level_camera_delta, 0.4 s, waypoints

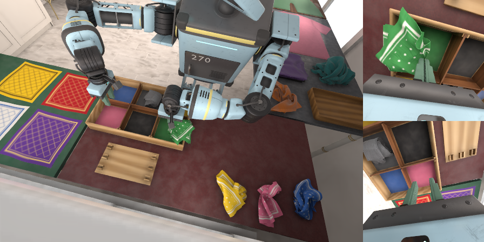R -259 580 435, 1 100 0, -23 0 -97, 30. L 8 702 400, 0 100 0, -98 0 21, 2. Base. Camera 793, 7 86 51, 100 -9 0

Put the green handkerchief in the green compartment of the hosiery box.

R500500500 L472515509500500500501
